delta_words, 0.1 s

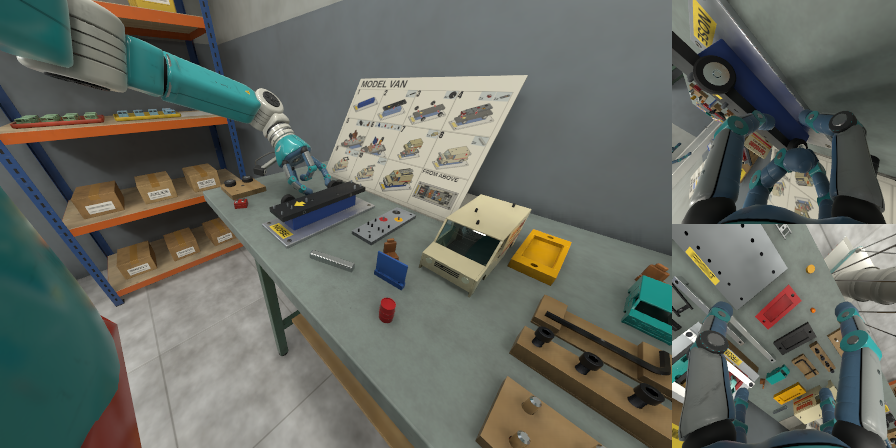R 390 -2 -65, 0 100 0, -75 0 66, 126, tips 0 -73 123, 72 0 123, 0 72 123, -72 0 123. L -47 201 483, 56 69 -46, -54 72 43, 0, tips 0 30 123, 22 0 123, 0 17 79, -39 0 123. Base. Head 42 32. Camera 251, 0 53 85, 100 0 0

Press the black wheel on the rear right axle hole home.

R right 0r500500500 L right 2 down 1 away 2t500500500i500500500m500500500r498500500 B500500500
